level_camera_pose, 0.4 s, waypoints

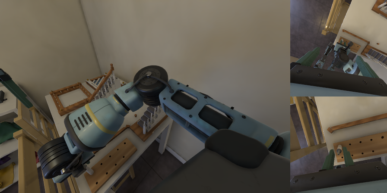R -261 476 143, -19 96 19, 69 -1 72, 26. L -319 155 124, 0 100 0, 54 0 84, 110. Base. Head -29 38. Camera 606, 0 62 79, 100 0 0
R435619286481596519569499572026 L420539281500600500554500584110 B500500500 E500500

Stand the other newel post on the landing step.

R435620286481597518569500572000
